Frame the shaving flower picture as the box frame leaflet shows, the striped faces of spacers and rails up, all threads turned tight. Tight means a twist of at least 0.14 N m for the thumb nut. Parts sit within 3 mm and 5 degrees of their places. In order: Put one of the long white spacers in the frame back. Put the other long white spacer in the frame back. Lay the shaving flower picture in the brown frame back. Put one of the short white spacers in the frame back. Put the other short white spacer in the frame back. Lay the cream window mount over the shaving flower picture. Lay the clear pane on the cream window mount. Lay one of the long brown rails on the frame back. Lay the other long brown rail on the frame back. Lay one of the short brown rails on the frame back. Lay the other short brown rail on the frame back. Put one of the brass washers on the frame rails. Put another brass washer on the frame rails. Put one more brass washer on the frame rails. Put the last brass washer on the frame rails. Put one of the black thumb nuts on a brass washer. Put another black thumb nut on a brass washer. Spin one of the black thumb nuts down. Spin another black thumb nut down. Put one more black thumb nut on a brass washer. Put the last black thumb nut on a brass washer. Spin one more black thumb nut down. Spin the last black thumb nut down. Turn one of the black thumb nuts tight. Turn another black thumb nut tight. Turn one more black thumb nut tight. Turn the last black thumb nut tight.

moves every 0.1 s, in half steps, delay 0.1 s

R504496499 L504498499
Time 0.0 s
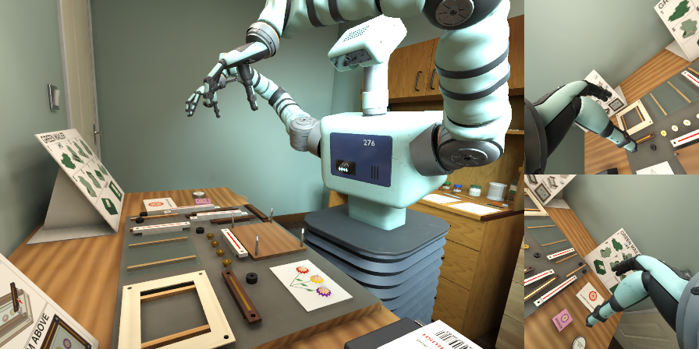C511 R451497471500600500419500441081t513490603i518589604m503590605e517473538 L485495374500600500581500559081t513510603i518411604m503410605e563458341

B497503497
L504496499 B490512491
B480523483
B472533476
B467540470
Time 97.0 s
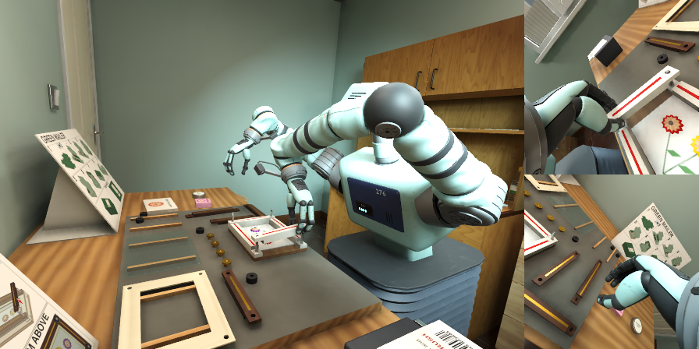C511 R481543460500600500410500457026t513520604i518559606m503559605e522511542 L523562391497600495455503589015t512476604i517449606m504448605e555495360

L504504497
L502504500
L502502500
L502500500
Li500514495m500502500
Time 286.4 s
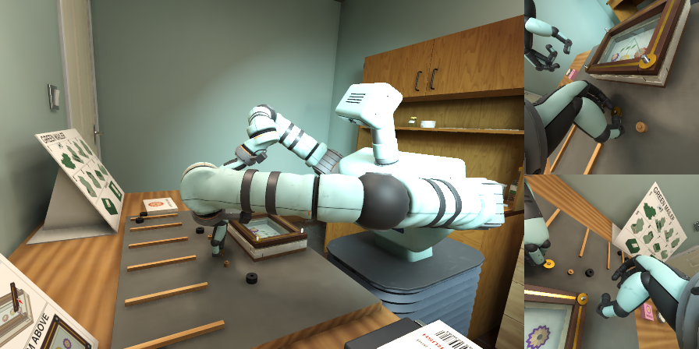C511 R476554419500600500400500503018t514518591i514561592m505537562e502496492 L479576382500600500498500400007t515476591i515449592m506464555e547530346

L506484501
L504484501
hold
L504494501
hold
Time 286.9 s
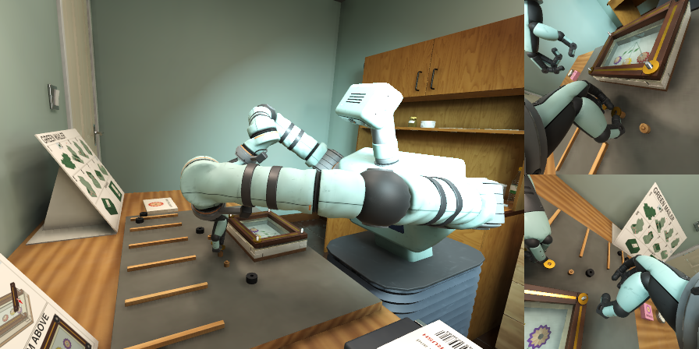C511 R476554418500600500400500503018t514518591i514561592m505537562e502496492 L479573382500600500498500400007t515476591i515449592m506464555e547529347

hold
L506482501
L511466502
L534458508
L562456516
L589460521
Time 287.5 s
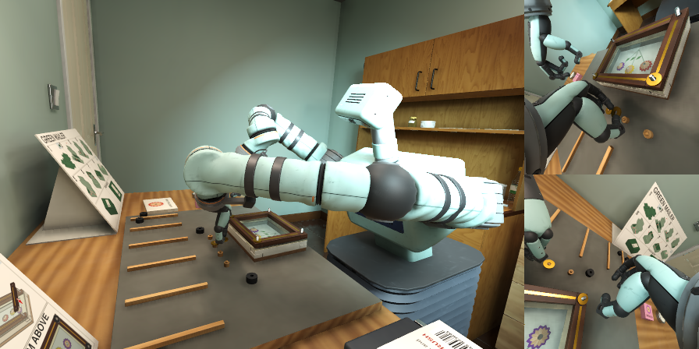C511 R476554418500600500400500503018t514518591i514561592m505537562e502496492 L482567383500600500498500400007t515476591i515449592m506464555e550525343

R504498497 L608468528
R502506486500504500500 L619482530500500498500e562482438
R499514470500510500500 L619494530
R497526446500516500500 L606498526
R495540428500522500500 L591500523
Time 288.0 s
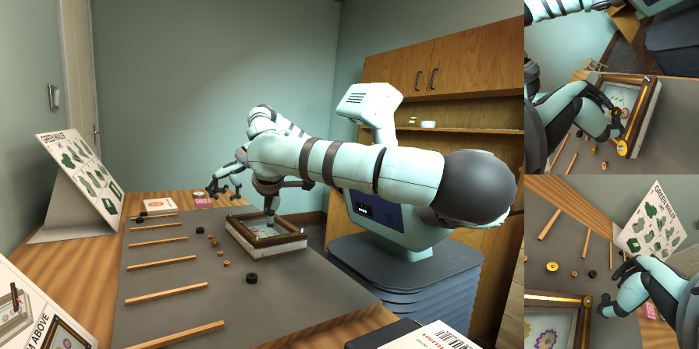C511 R476556415500600500400500506018t514518591i514561592m505537562e502496487 L510561390499600499498499400007t515476591i515449592m506464555e567519325

R496546419500526502500 L568502518
R496546421498526502500 L547504512
R497540440498520500500 L524502508
R499530462498512500500
R499514484498506502500 L503498504
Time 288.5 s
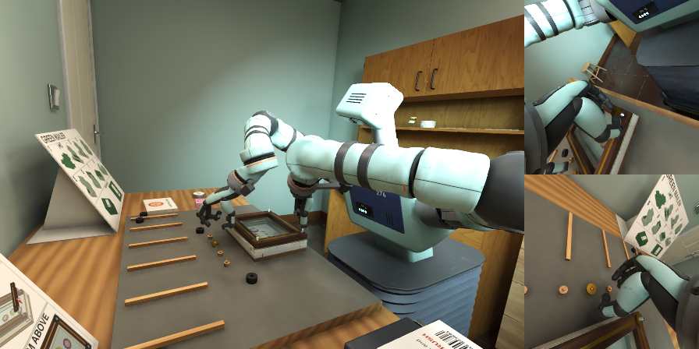C511 R475568395500600500404500528018t514518591i514561592m505537562e502504461 L526562394499600500498500400007t515476591i515449592m506464555e574518320

R502502498
hold
hold
hold
hold
R501496504 L500496502
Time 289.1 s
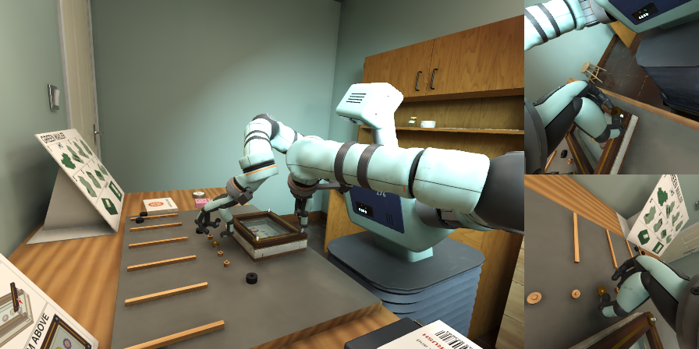C511 R474570392499600500405500530018t514518591i514561592m505537562e502506458 L526562394500600500498500400007t515476591i515449592m506464555e574519320

R499496504 L499496504
hold
L500498502
hold
hold
R502508502 L502500502
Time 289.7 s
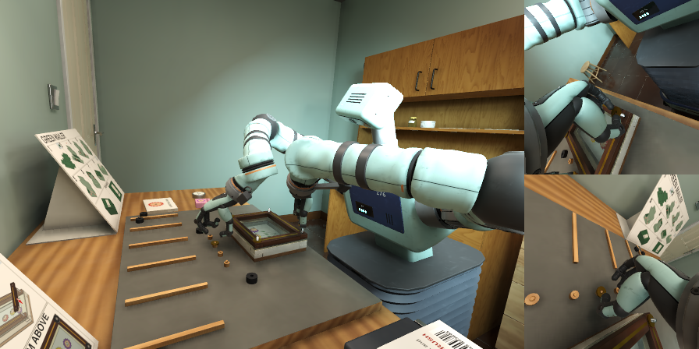C511 R474570393499600500405500530018t514518591i514561592m505537562e502506458 L525562394500600500498500400007t515476591i515449592m506464555e574519320

R502518502 L502504502
R502522502 L500506502
R502520502500500498500t501503500i500497500 L500504502
R502512502t501506500i500495500 L502502502
L502500502
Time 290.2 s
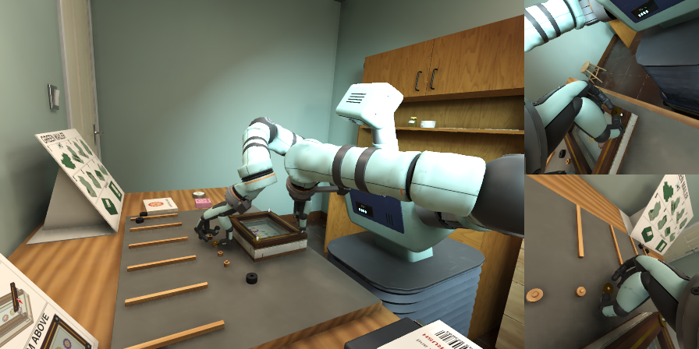C511 R474576393500600500405500530014t514521591i514558592m505537562e501509457 L525564394500600500498500400007t515476591i515449592m506464555e574519320

Ri500495500
Ri501495500 L501498504
Rt500501499i501495500
Rt500501500i501495500 L502498502
Rt500499499i500499499
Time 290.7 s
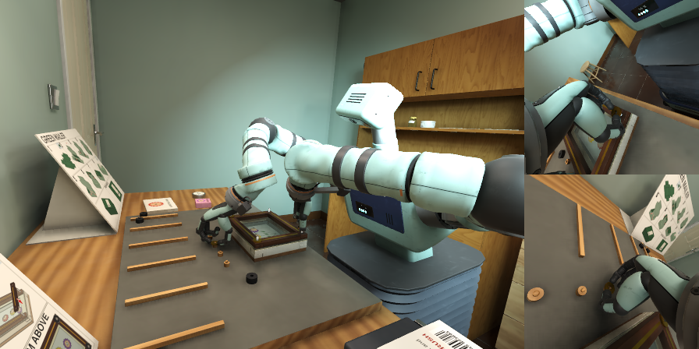C511 R474576393500600500405500530008t515524591i515552592m505537562e501509457 L525564394500600500498500400007t515476591i515449592m506464555e574520320

Rt500502498i500497498m500500498 L502498502
Rm500500497 L502500502
Rt500504499i500496499 L500500502
Rm500500497 L500500502
Rm500500497
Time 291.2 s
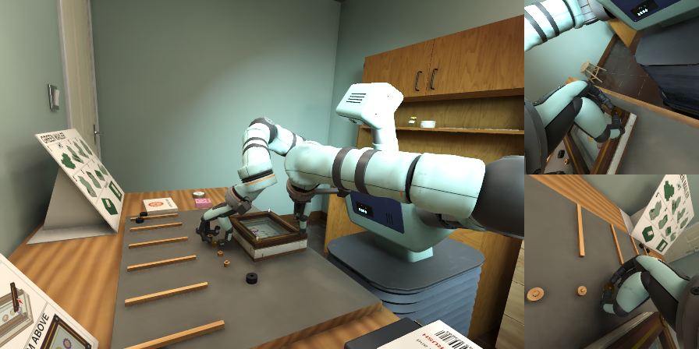C511 R474576393500600500405500530007t514524590i515552592m505537559e501509457 L525564394500600500498500400007t515476591i515449592m506464555e574520320

Ri501496498
Rm500500497
hold
hold
R502496502 L502500502
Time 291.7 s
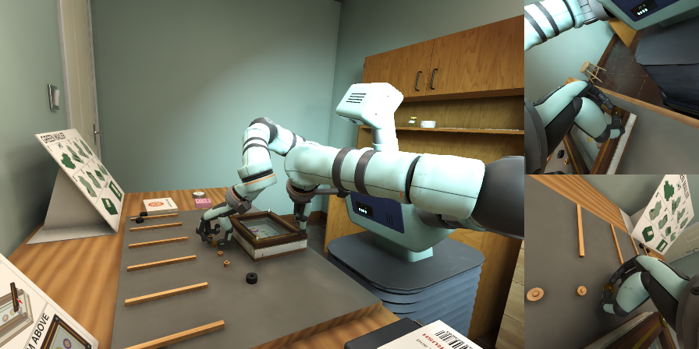C511 R474576393500600500405500530007t514524591i515551592m505537555e501509457 L525565394500600500498500400007t515476591i515449592m506464555e574520320

R502492502 L502502502
R500490502 L500504502
R501488504 L501504504
R503484504
R502482502 L502498502
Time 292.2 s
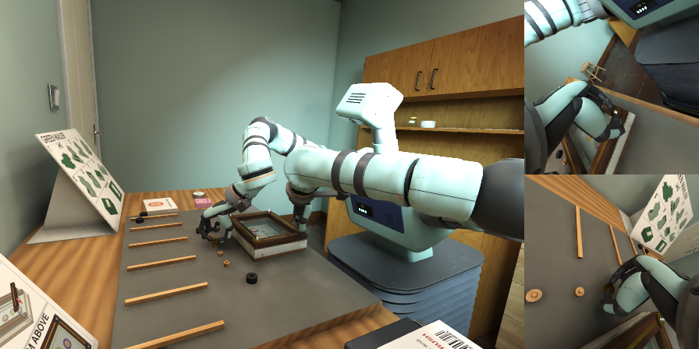C511 R474574393500600500405500530007t514524591i515551592m505537555e501507458 L525566394500600500498500400007t515476591i515449592m506464555e573521320

hold
hold
hold
R500480502 Lt500498499i501502499
R505462505500502500500 Lt501500500i500501500
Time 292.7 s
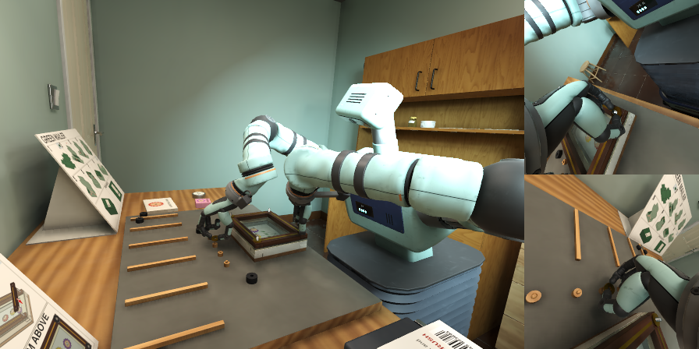C511 R474572393500600500405500530007t514524591i515551592m505537555e502507458 L525566394500600500498500400007t515476591i515449592m506464555e573521320

R520452523500508500500 Lt500501500i500499500
R538450544500516500500 Lt500502500i500498500
R558458567500526500500 Lt499503500i499497500
R576472584500534500500 L502494502t499507500i499491500m500500503
R585484593502538500500e502476546 L502484500500506500500t499505501m500500505
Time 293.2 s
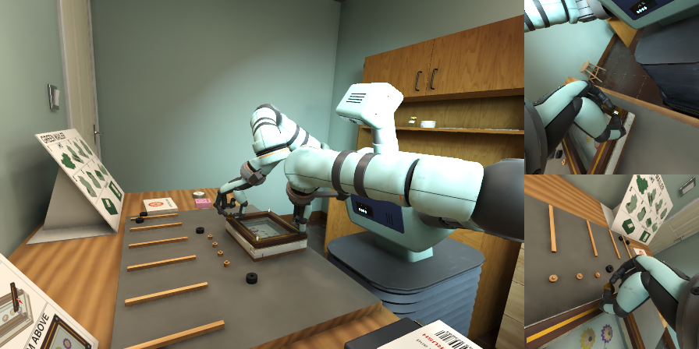C511 R484561404500600499410500544007t514524591i515551592m505537555e504497464 L525566394500600500498500400010t515478591i515447592m506464555e573521320

R586492595502536500500 L503474495500514500500t499503500m500500505
R576496588502534498500 L506474489500532500500m500500505
R566496576502530498500t501504498m500501499 L511478480500550500500t500500499
R548504554504522497500 L512480474500560500500
R530510533504514497500 L511482472500564500500
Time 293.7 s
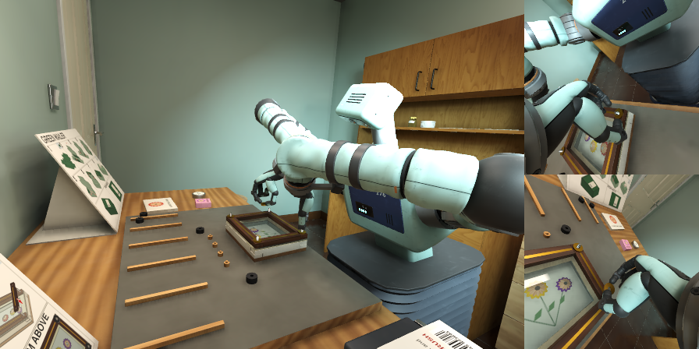C511 R505560427499600499429500570008t515524591i515551592m505537554e505492478 L527560390500600500463500407018t514482591i514440592m506464562e571519322

R517506517502508498500 L513484471500566500500
L513482471498568498500
L513482471498568498500
R502498502 L513484471498568500500
L513484471498568500500
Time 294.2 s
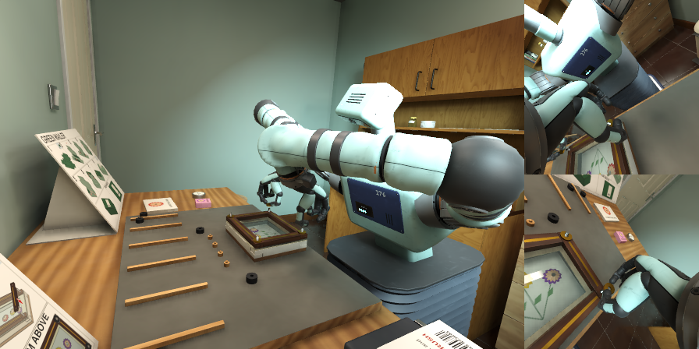C511 R507561429500600500431500572008t515524591i515551592m505538554e505493478 L530556382500600501418501442018t514482590i514440592m506464562e567515327

L513482471498568500500
L513482471498568500500e499450531
L515484471498568500500e506444532
L515484471498568500500e510442533
L513484469498568500500
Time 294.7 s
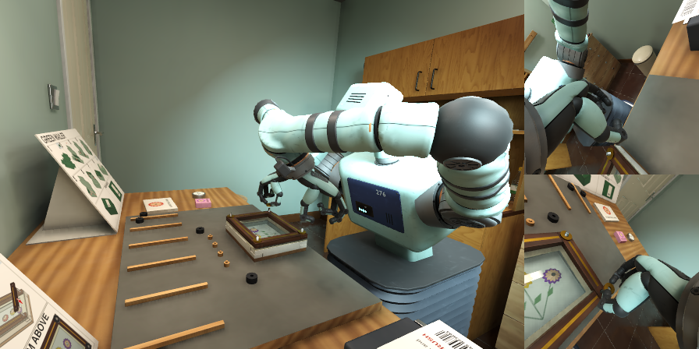C511 R507562429500600500431500572008t515524591i515551592m505538554e505493478 L533552373500600501401500510018t514482590i514440592m506464562e568500335

L513482469498568500500
L513482469498568500500
L513482471498568500500
L515482471498568500500
L515482471500568500500
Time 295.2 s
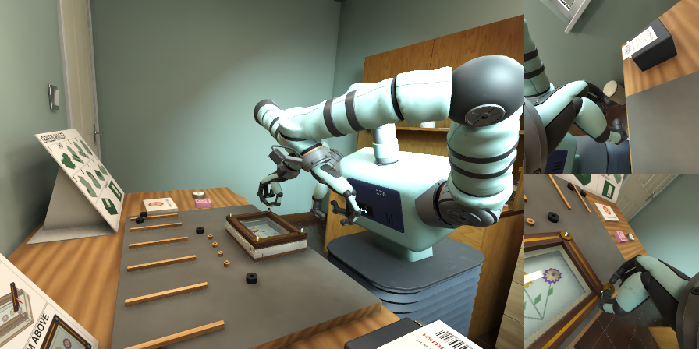C511 R507562429500600500431500572008t515524591i515551592m505538554e504493478 L536548364500600500427500569018t514482590i514440592m506464562e577487339

L513484471500568500500
L513484469500568500500
L513482469500566500500
L513482471500566500500e552512460
L513482471498566500500e551532444
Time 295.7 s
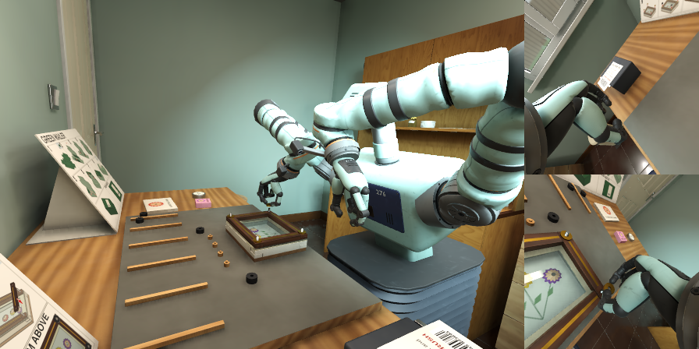C511 R507562429500600500431500572008t515524591i515551592m505538554e504493478 L539544356500600500478500597018t514482590i514440592m506464562e589483336

L513484469500568500500e554544440
L513482471500568500500e561546443
L513482471500566500500e564550448
L513482471500566500500e567556454
L513484471500566500500e572556461
